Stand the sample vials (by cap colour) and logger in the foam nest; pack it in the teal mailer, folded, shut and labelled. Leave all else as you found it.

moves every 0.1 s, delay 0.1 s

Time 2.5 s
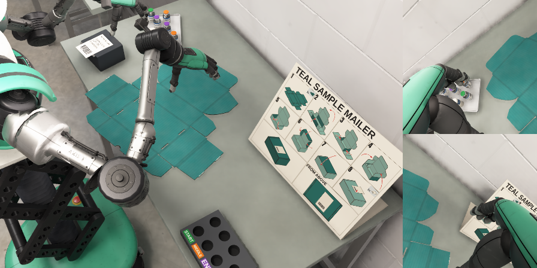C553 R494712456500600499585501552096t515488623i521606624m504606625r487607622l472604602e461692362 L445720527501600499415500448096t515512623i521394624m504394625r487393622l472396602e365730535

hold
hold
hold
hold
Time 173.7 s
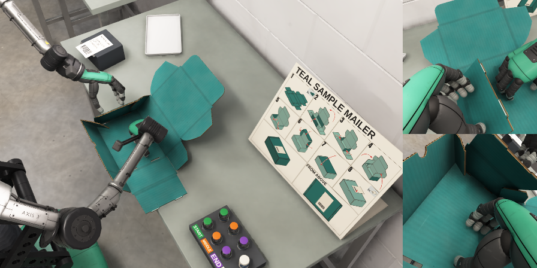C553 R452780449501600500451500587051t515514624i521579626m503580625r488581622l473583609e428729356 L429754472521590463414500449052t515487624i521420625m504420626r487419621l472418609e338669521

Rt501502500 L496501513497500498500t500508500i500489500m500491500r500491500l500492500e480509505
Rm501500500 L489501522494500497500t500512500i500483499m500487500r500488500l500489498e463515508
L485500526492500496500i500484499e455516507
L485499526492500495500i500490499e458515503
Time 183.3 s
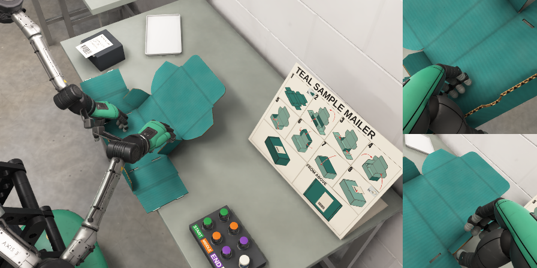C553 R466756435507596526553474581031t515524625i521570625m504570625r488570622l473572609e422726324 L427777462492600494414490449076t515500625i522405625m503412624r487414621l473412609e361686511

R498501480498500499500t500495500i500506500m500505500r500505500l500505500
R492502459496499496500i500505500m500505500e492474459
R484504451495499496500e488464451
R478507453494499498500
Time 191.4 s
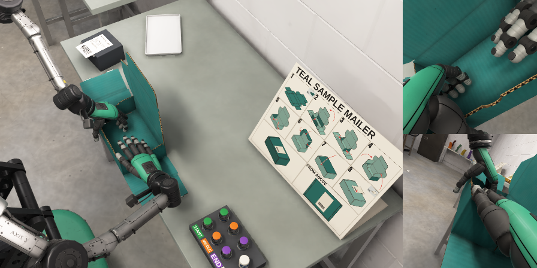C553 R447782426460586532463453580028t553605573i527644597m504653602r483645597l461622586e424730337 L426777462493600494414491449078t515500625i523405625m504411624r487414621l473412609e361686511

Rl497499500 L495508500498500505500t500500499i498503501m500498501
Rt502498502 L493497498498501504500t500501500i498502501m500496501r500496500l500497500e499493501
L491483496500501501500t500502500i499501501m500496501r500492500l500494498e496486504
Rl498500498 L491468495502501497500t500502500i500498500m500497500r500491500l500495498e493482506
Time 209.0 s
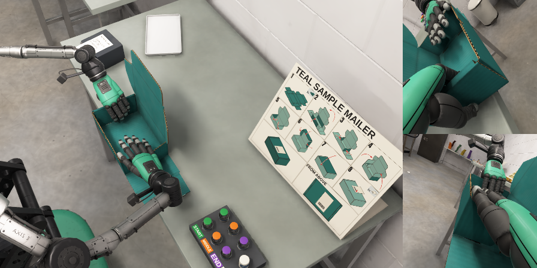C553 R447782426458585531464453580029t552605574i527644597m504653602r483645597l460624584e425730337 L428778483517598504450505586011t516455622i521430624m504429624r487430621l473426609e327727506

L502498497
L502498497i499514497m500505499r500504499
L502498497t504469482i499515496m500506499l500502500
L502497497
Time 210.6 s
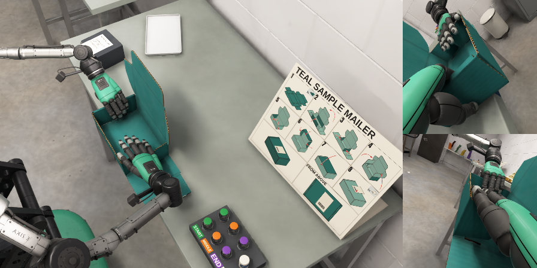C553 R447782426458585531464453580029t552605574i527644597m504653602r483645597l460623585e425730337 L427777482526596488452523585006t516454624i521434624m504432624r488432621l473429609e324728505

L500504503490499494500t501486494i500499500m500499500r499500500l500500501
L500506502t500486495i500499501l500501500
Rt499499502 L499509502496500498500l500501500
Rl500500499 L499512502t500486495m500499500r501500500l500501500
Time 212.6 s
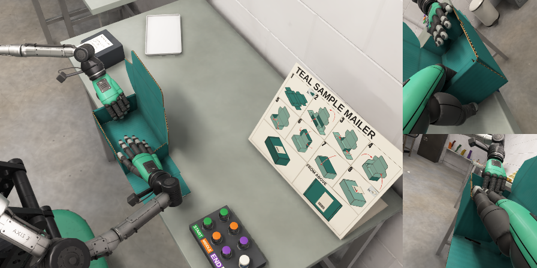C553 R447782426458585531464453581028t551605574i527644597m504653602r483645597l460621587e425730337 L428776483517598504450505586008t515454623i521432624m504430624r488432621l472427609e326726506

Rl499501496
Rt499499503l499503496
Rl499501499 Ll500501500
R500496499l500500501 L501500498497500498500t501498499i500498501m500498501r500499500l500499500
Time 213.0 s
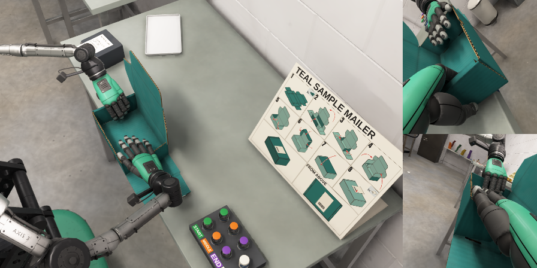C553 R447782426458585531464453581028t552605574i527644597m504653602r483645597l460625581e425730337 L428776483517598505450504586008t515454623i521432624m504430624r488432621l473428609e327726507

R501485498 L500500499493500496500t500515502i500493501m500494501r500493500l500494501
R506470495 L499500501493500496500t500530502i500489501m500491501l500490500
R511458491t504500499l500499502 L498500502494500497500t499530501i500490500m500492500r500490500l500491500
R512454483t505500498 L499499501t500519499
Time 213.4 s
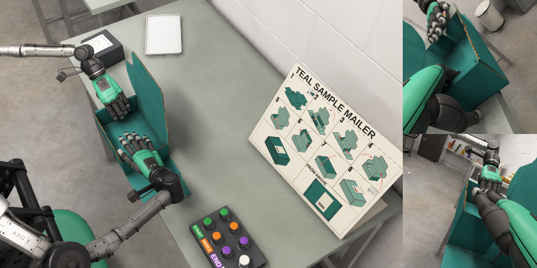C553 R449774425458586530464454581029t551604577i527644597m504653602r483645597l460624583e425728334 L428776482521598497450514586036t515474626i521423626m504423625r488426622l473420609e325727506

R512454476e507480477 Lm500498500
R511456471e505478474 L501499498503500501500r500498500
R509459470t502500499e502479476 L501499498505500503500
R505473478 L501498498506500504500
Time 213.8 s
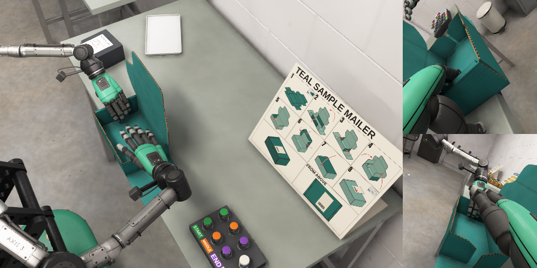C553 R454754414459586530464454581029t556604575i527644597m504653602r483645597l460623585e428719325 L428776482521598497450513586052t515486624i521419625m504420625r488420622l473417609e325727506

R502489491t499500500 L501497499506500503500
Rt499500500 L499485498504500502500
L498467499502500501500e501487511
L498456499500499501500
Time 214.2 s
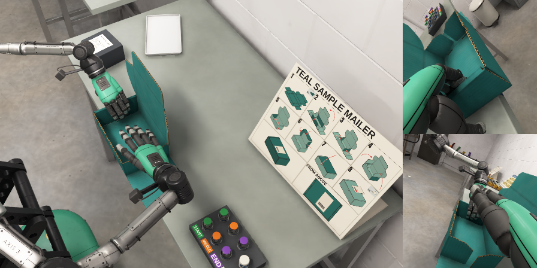C553 R455749411458586530464454581029t555604574i527644597m504653602r483645597l460623585e428716321 L428771482517598504450505586052t515486624i521419625m504420625r488419622l473417609e326725507

L496455498499496501500
L494464498498491501500
L493475499497486501500
L493481500497483502500
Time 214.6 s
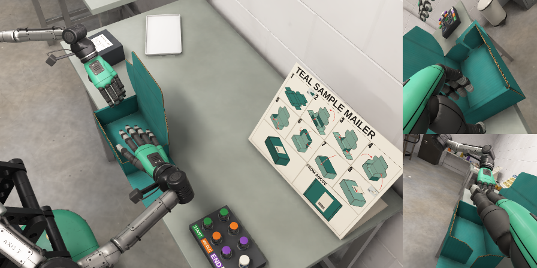C553 R455750410458586530464454581030t556604574i527644597m504653602r483645597l460623585e428716321 L426754481516599504442506581052t515486624i521419625m504420625r488419622l473417609e325719512

L492482499496483502500
L492482499496483501500
L493483500497483501500
L495488500498488501500
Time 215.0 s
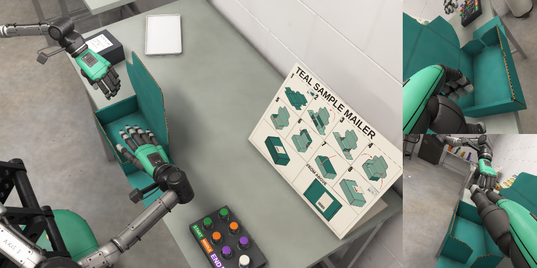C553 R455750411458586530464454581030t556604574i527644597m504653602r483645597l460623585e428716321 L422747481512599503423508564052t515486624i521419625m504420625r488419622l473417609e319716514

hold
hold
L500500500
hold
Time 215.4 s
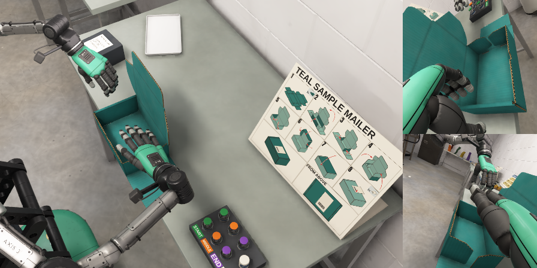C553 R455750411458586530464454581030t556604574i527644597m504653602r483645597l460623585e428716321 L421745481512599502419508558052t515486624i521419625m504420625r488419622l473417609e317715514

hold
R499499499
R498498499 L499499500
R498498499
hold
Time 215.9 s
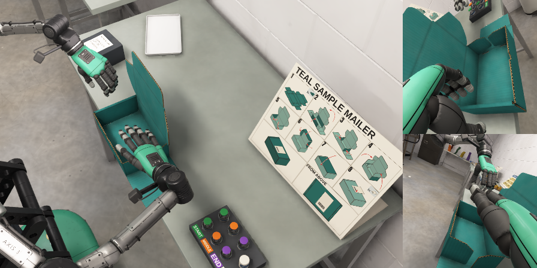C553 R454749410458586530464454581030t556604574i527644597m504653602r483645597l460623585e428716320 L421744481512599502419508558052t515486624i521419625m504420625r488419622l473417609e317715514

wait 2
Rt504498501i500498502
Rt520479513i498489511m500493507r500497503l501499501
Rt520450532i496481517m500481515r502488511l503497505
Rt495423545i495473520m500468519r503481516l506492509
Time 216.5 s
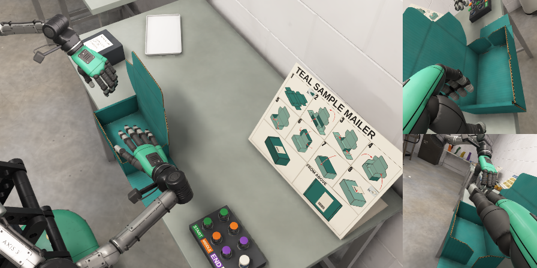C553 R454749410458586530464454581032t563599577i526640601m504651604r483644598l460623585e428716320 L421744481511599502419508558052t515486624i521419625m504420625r488419622l473417609e317715514

Rt451411537i496475516m500468514r504475517l509486514
Rt446437519i498482509m500478508r503477513l509486512
Rt459463502m500486503r502483507l506490508
Rt483484497r501490503l502496503
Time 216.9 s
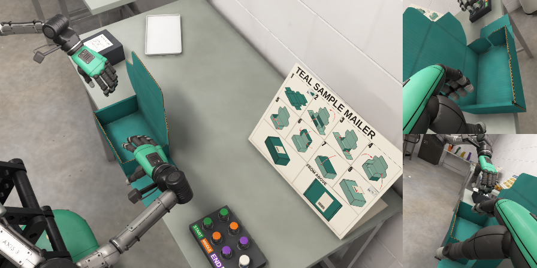C553 R454749410458586530464454581093t534503626i521609623m504614624r487616618l469610599e428716320 L421744481511599502419508558052t515486624i521419625m504420625r488419622l473417609e317715514

Rt492493498i500499501r500496501l501498501
hold
R501501500499504501500t498506501i500489502m500494500r500494500l501496502 L505504495500503502500
R502502501497511502500t499511501i500484501m500488500r500488500l500492504 L516511485500510504500
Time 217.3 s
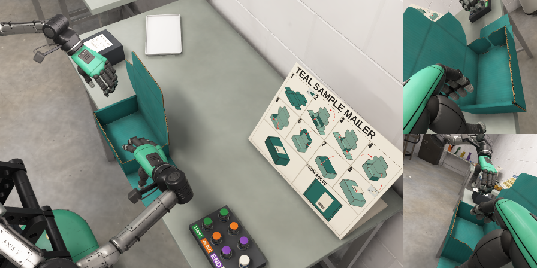C553 R454749410458586530464454581096t516488623i521606624m504607625r488607621l472604602e428716320 L421744481511599502419508558052t515486624i521419625m504420625r488419622l473417609e317715514

R504503502495516503500t500513501i500487501m500488500r500488500 L524516477500516505500
R505503502494517504500t500512500i500490500m500488500r500488500l500495503 L527517474500518505500
R505503502494517504500t500511500i500489500m500488500r500488500l501493503 L527518475500518504500
R504503502495517504500t500510500m500488500r500488500l501488503 L526518476500518504500
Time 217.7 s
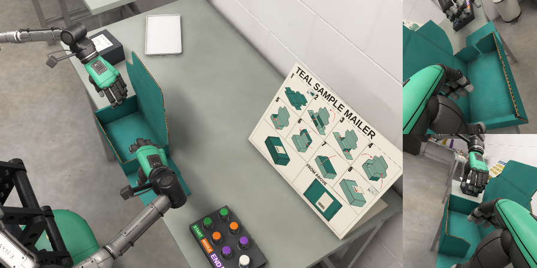C553 R456750411460586532483459589073t515503625i521589626m504593625r488593621l472596606e425714315 L429750473505600501432503573052t515487624i521419625m504420625r488419622l473417609e332720510

R503503502495518503500t500505500i500499500m500499500r500494500 L521524480500515504500
R504503502495518503500t501518498i500493499m500496499r500497500l500493500 L514533486500510503500
R504503503495517503500t500502500i500499500m500497500 L507542493500505501500
R503503503494517503500t500507499i500494499m500494499r500499500l500499500 L502546498
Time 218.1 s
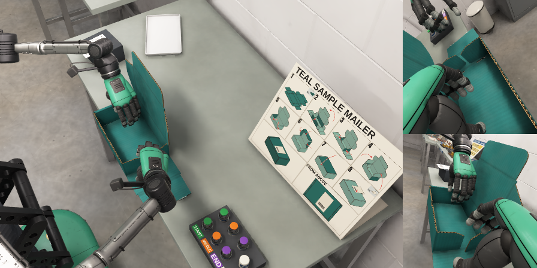C553 R458752412465587535509466594052t516515624i521580625m504584625r488582621l473584609e423710309 L438761464499600500449499586052t515486624i521419625m504420625r488419622l473417609e347723503

R503504503494517503500t499494500i500502500m500499500e500483490 L499540500
R504504502494517504500 L499528500
R504503502494518504500 L500519500
R504503502494518503500 L500516500501500500500
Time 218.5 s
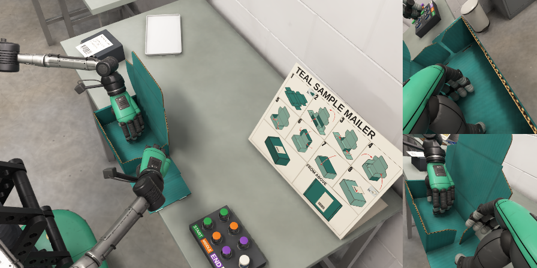C553 R460754413469588536534475591049t515516624i521579625m504580625r488581621l473583609e422704306 L439777463499600500450500587052t515487624i521420625m504420625r488419622l473417609e347727498

R505503503495517503500i500501500 L498519502
R506505504495517504500
R507505505494517504500 Li499497501m500497501
R506504505494518504500 Lm500496501
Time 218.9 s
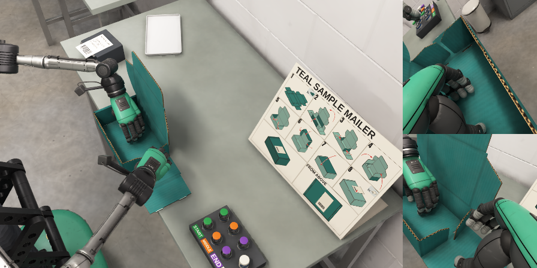C553 R461755414474590536557484581051t515514624i521580625m504580625r488581621l473583609e423700304 L439777462501600499451501587051t515488624i521422625m504422624r488419622l473417609e348727498

R506504504494518504500 Lt499498501i499496502
R506505504494518504500 Lm500495502
R507504504494518504500 Li499495502
R508504504494517504500 Li499495501
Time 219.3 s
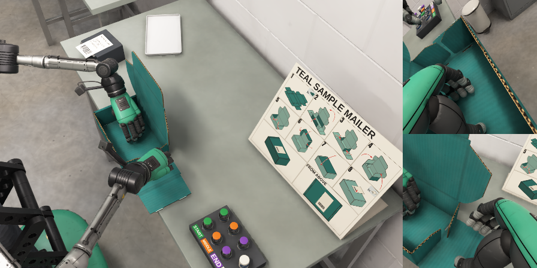C553 R463757415478591534576494564051t515514624i521580625m504580625r488581621l473583609e424702305 L439777462500600499451501587051t515487625i521422625m504420625r488419622l473417609e348727498

R507503504495513503500 Li499494500
R505502503498507501500 Lt499498500
Li499494500
Li499493500
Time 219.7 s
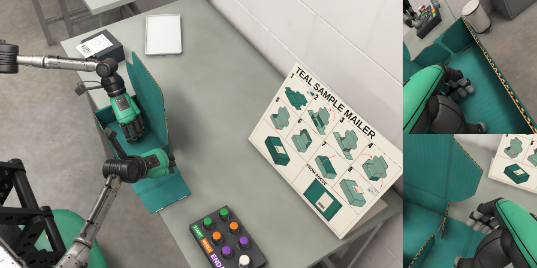C553 R465757416481593533587501549051t515514624i521580625m504580625r488581621l473583609e424706308 L439777463500600499451501587051t515487625i521421625m504419625r488419622l473417609e348727498

hold
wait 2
R504502502 Li498492501
R505503502 Lt499499500
hold
